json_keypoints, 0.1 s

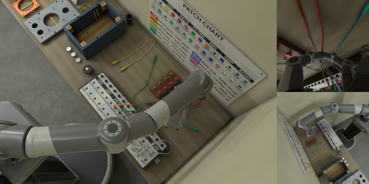R 650 -330 50, -21 17 -96, -81 -58 7, 0, tips 0 -12 159, 30 120 161, 0 6 162, -30 119 162. Base. Camera 312 -425 1184, 23 22 -95, 66 -75 -2
{"arm": {"points": [675.0, -350.6, 165.4, 658.5, -324.6, 48.9, 642.2, -336.2, 50.4], "thumb": [0.0, -11.6, 158.9], "index": [30.3, 120.0, 160.5], "middle": [0.0, 6.3, 161.9], "ring": [-30.3, 119.1, 161.8]}, "base": [0.0, 0.0, 0.000]}

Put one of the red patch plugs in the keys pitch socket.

{"arm": {"points": [675.3, -350.9, 169.1, 658.5, -324.7, 52.8, 642.3, -336.3, 54.2], "thumb": [0.0, 1.3, 150.1], "index": [30.3, 112.0, 166.5], "middle": [0.0, -15.4, 146.0], "ring": [-30.3, 111.1, 167.8]}}
